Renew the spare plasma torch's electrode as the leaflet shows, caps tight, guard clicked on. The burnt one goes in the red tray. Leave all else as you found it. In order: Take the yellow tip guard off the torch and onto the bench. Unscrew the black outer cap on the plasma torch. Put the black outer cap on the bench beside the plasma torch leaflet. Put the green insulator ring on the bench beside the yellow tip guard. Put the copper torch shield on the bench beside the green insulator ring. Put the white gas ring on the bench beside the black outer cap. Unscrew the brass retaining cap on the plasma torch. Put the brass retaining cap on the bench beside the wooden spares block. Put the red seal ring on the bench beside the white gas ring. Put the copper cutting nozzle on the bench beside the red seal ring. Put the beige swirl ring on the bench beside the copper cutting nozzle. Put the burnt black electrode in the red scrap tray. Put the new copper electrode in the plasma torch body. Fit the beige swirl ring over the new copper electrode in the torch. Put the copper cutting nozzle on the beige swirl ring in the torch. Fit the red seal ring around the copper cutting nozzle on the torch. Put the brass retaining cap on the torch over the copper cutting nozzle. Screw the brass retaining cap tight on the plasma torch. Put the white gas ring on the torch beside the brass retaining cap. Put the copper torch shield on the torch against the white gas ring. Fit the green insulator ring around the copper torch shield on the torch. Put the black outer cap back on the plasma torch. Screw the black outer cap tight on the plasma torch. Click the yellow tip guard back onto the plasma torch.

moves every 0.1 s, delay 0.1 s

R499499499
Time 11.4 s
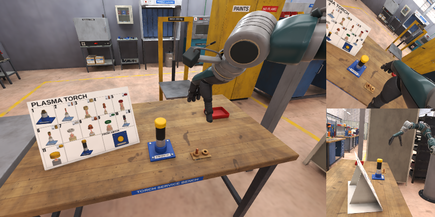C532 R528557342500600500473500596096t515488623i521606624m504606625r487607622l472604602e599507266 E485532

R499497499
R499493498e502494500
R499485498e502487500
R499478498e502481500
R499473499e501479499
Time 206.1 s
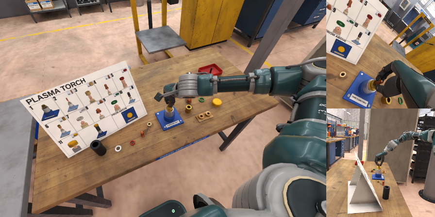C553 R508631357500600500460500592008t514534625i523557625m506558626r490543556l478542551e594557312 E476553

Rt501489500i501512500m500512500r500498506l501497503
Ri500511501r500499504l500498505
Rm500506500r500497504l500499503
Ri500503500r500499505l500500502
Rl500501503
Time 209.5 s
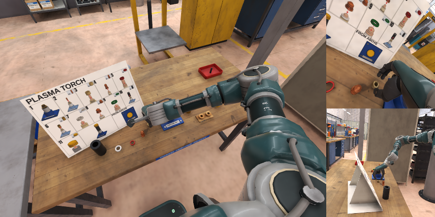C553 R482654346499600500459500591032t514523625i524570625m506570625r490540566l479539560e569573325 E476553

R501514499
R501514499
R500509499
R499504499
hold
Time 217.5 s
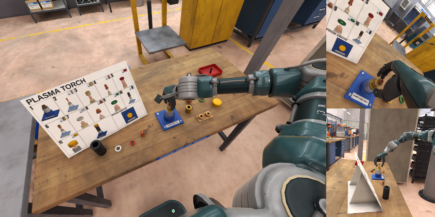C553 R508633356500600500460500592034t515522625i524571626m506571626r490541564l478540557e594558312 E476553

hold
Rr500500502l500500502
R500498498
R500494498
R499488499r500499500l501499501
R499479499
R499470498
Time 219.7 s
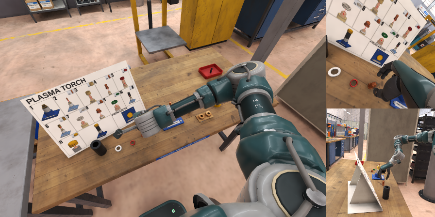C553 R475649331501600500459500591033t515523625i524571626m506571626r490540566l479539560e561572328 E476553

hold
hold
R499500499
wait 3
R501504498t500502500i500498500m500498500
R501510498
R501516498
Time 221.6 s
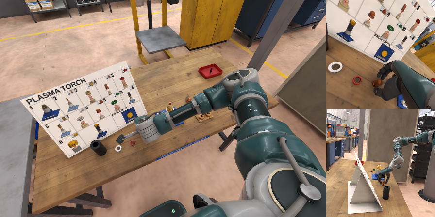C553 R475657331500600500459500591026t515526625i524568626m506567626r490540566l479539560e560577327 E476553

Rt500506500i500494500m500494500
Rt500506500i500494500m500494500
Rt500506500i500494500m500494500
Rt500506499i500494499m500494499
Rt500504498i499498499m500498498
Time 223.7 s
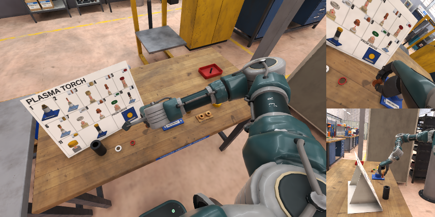C553 R484638338500600501459500591009t515535625i524560625m506559626r490541556l478541551e575563324 E476553

R522454515
R523456516499500500500
R527462519
R531471521
R532487522
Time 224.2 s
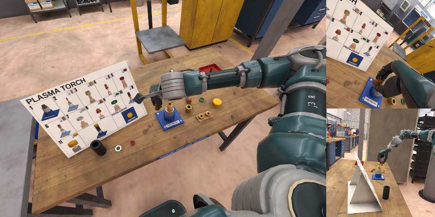C553 R496618347500600500460500592009t515535624i524560625m506559625r490543556l478542551e588554317 E476553

R529502520e521499482
R520513514e513502489
R510515508e506502495
R503511502
R501504500
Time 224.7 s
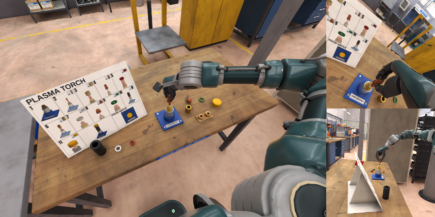C553 R508619356500600500460500592009t515535624i524560625m506559625r490543556l478542551e596553310 E476553

R500502498
hold
hold
hold
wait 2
R500499499501500501500
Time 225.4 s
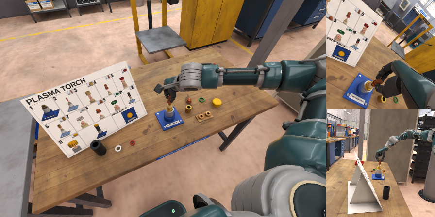C553 R508621356500600500460500592009t515535624i524560625m506559625r490543556l478542551e596554310 E476553

R500501500
R500503499
R499505499
R499505498
R499505498
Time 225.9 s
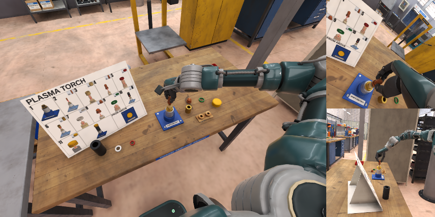C553 R508623356499600501460499592009t515535624i524560625m506559625r490543556l478542551e596554310 E476553

R499505498
R500505499
R500505499
R500504499
hold
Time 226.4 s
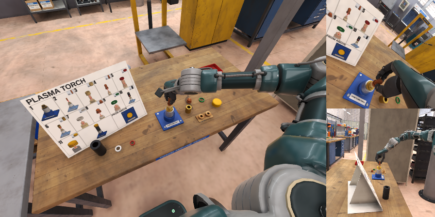C553 R508625356499600500460499592009t515535624i524560625m506558625r490543556l478542551e596555310 E476553

hold
Rt501507498i499496499m500497499
Rt500502500i500499500m500499500
Rt500499500i500501500m500501500
Rt500499500i500501500
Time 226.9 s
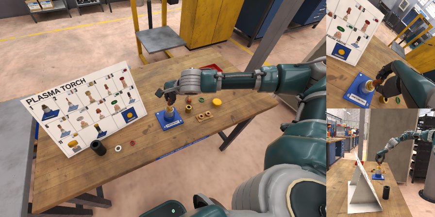C553 R508625356499600501460499592012t515533625i524560625m506559625r490543556l478542551e596555310 E476553

Rt500498500i500502500m500502500
Rt500498500i500503500m500503500
Rt500495500i500506500m500507500r500499501l500499501
Rt500491500i500509500m500510500r500499502
Rr500498506l501498505
Rr500499504l500499504
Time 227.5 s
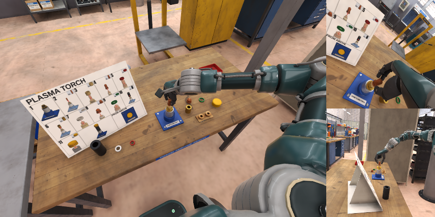C553 R508626356499600500460499592030t515525625i524569625m506569625r490542558l478541552e596555310 E476553

Ri499501500l501499506
Rr500498503
Rr500498504l501499504
Rl500500502
Rr500500502l500500501
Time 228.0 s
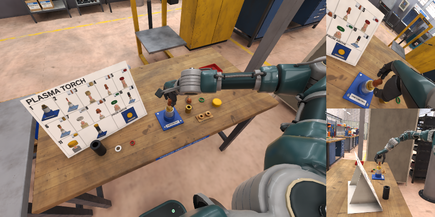C553 R508626356499600501460499592033t515523625i523571625m506570625r490539564l479539559e596555310 E476553

R499499498r500501501
R499497498r500501501
R499491499
R499485499
R499479499
R500476498
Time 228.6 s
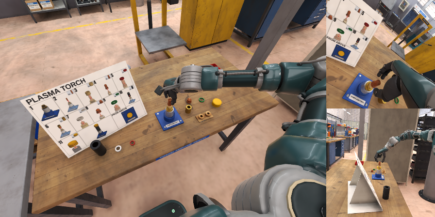C553 R508622356499600501460499592033t515523625i523571625m506570625r490540566l479539559e596555310 E476553

R499481498500500499500
R499488499
hold
hold
R500499498
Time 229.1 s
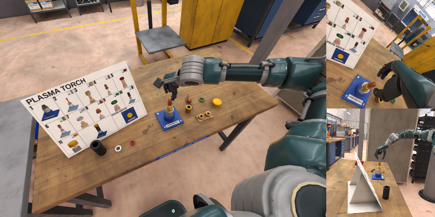C553 R508615356500600501460499592033t515523625i523571625m506570625r490540566l479539559e597553309 E476553

hold
hold
Rt500497500i500505501m500496498
Rt500486501i498517502m499483486
Rt500474500i496528500m499476470
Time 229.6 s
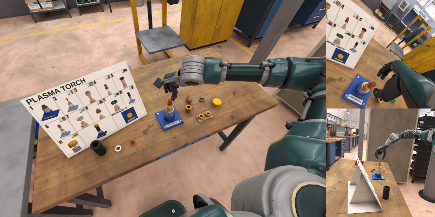C553 R508615356500600501460499592034t515521625i523573626m506568624r490540566l479539559e597553309 E476553

Rt500470498i493528497m500479456
Rt500478497i493519496m501489467
hold
Rm500499494
Rm500501496
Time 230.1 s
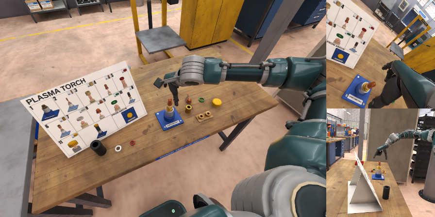C553 R508615356500600501460499592071t515489623i515606623m506543578r490540566l479539559e597553309 E476553

Rt500499500
hold
R496499497t500511502i500489502
R491499492t500516501i500484501
R483499486t500511501i500484497
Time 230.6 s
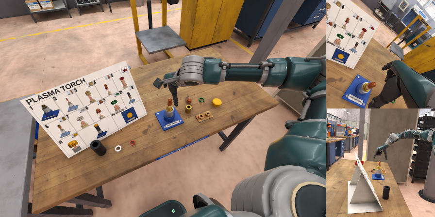C553 R507615356500600501460499592063t515493624i515600625m506544575r490540566l479539559e597553309 E476553

R476502480t500507498i500488490e485498513
R470510476t500508493i501488483e478500519
R466523474t500512485i501489486
R465533472t501511484i502490492
R465537472t501509488i501497498
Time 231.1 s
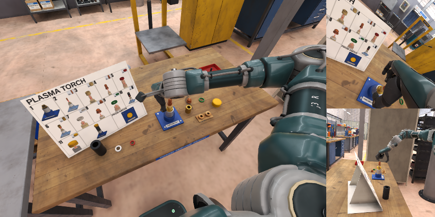C553 R492623344500600500460500592031t516514612i516575607m506544575r490540566l479539559e583556320 E476553

R465537472t501504495i501496500e459522521
R465537472t500503498i500498500e458522519
R465536472t500501500i499500500
R465536471t500504499i500498499m500500498r500500499l500500499
R466535472t500503500i500499500m500500499r500500501l500499500
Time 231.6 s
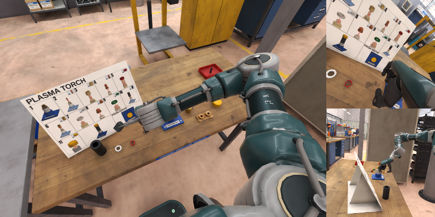C553 R474642330500600500460500592024t516519606i517573607m506544574r490540565l479539559e561569329 E476553

R469533475t500501500i500498500r499500500l501500500e460528503
R475528480i500500501m500500501r500500501l500500501e467522500
R482523485t500501500i500499500
R490516491i500501500
R496509496
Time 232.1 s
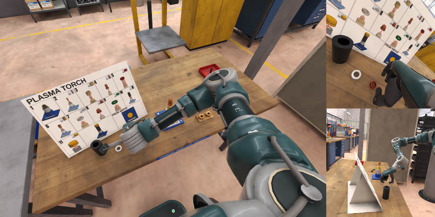C553 R463656321500600500460500592021t516522606i517571607m506544574r490540566l478539560e546580329 E476553

R499504498i500501500
hold
R499500499500499500500
hold
R500499499
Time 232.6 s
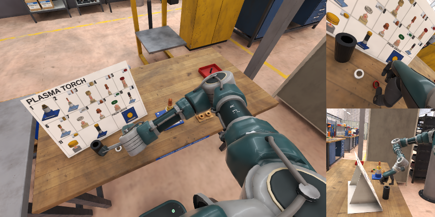C553 R463657321500600500459500591021t516522606i517572607m506544574r490540566l478539560e545581329 E476553

R500499499
hold
R500502499
R501507499
R503513499
R503517499
R502516498e499506498
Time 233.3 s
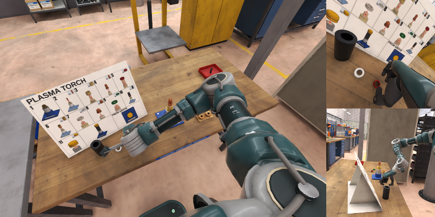C553 R464660321500600500459500591021t516522606i517572607m506544574r490540566l478539560e546583328 E476553

R500511499
R499506499
hold
hold
hold
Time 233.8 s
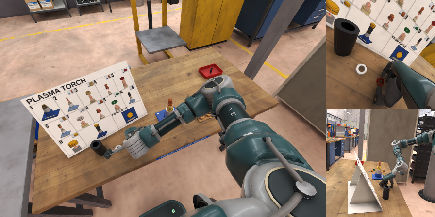C553 R464665321500600500459500591021t516522606i517572607m506544574r490540566l478539560e546584328 E476553

Rt501505500i500495500
hold
hold
Ri501495500
Rt500501500
Rt500501500i500495500
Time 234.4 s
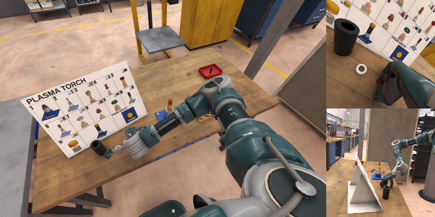C553 R464665321500600500459500591012t517527606i518566608m506544574r490540566l478539560e546584328 E476553

Rt500503500i500495500
Rt500499500i500499500
Rt500502499i500498498m500500498r500500498l501500498
R500501498t501503499i501497498m500500497r500500497
Rt501505499m500500497l501500497
Ri501496499m500500497r500500497
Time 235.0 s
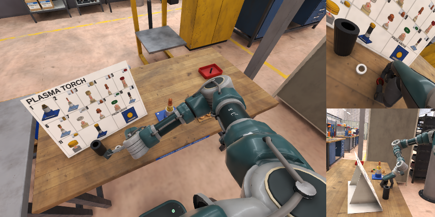C553 R464665321500600500459500591010t517529606i518563607m506544571r490540564l479539558e546585328 E476553

R499501499t500503499m500500497r500500497l500500497
Rm500500497r500500497
Rm500500497r500500497l500500498
Rm500500497l500501498
hold
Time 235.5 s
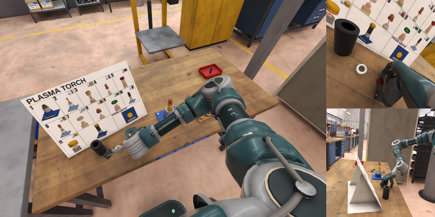C553 R464665321500600500459500591009t518530606i518564608m506544566r491540559l479540554e545585328 E476553

Rm500501498r499501499
hold
R502498500r500501499l500501499
R505492503
R510483508
R516474512r500501499
R522466516e530472503
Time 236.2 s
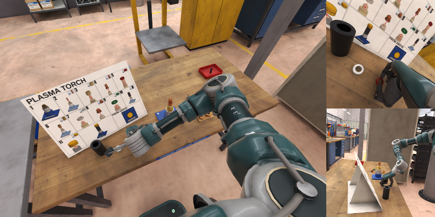C553 R466662323500600500459500591010t518530607i518563608m506545565r490541558l478541553e549582328 E476553

R526459519e535466501
R528455522e539465497
R528454522e541466493
R529454522e541467489
R529454522e540469485
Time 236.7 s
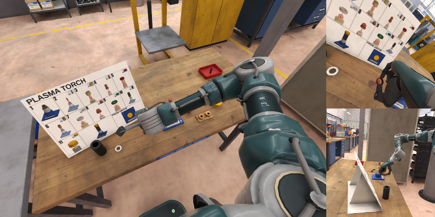C553 R481639334500600500459500591010t518530607i518563608m506545565r490542557l478541552e571563326 E476553

R528454522e539473482
R528454522e537475480
R530458523
R534465526
R536481527
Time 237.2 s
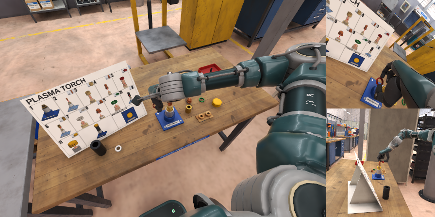C553 R494618345500600500459499591010t518529607i518563608m506545565r490542557l478541552e586552318 E476553

R534502525
R525518520
R513524510
R503520502
R499511498
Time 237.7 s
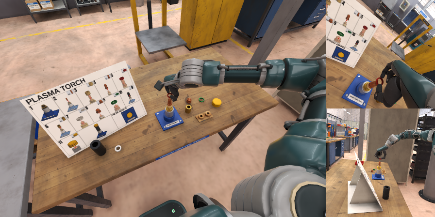C553 R508620357500600500459500591010t518529607i518563608m506545565r490542557l478541552e596554310 E476553

R499504498
R500501498500501500500
hold
hold
hold
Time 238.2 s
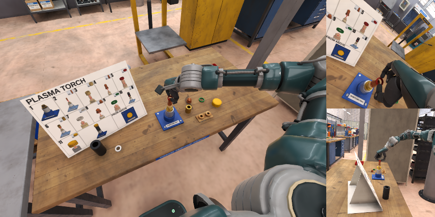C553 R509622357500600500460500592010t518529607i518563608m506545565r490542557l478541552e596554310 E476553

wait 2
R499500499
R499501499
R499503499e499497502
R499505499
R499505499
R500505498
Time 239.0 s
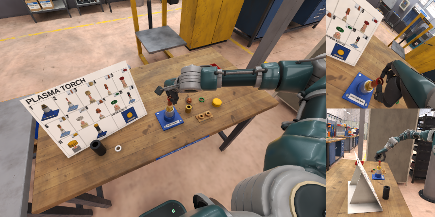C553 R508624357500600500460500592010t518529607i518563608m506545565r490542557l478541552e595554311 E476553

R500505498
R499505499
R499506499
R499505499
R500505498
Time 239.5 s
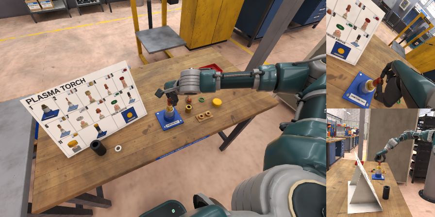C553 R508627357500600500460500592010t518529607i518563608m506545565r490542557l478541552e595555311 E476553

R500505498
R499506498
R499506499
R499505499
R500504499
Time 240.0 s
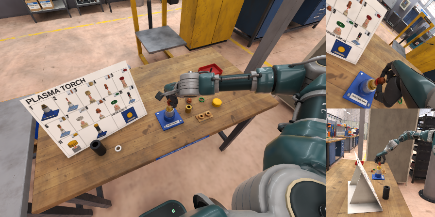C553 R508630357500600500460500592010t518529607i518563608m506545565r490542557l478541552e595556311 E476553

hold
hold
Rt499501499i500496498
Rt500501500i500498500
Rt500499500i500501500
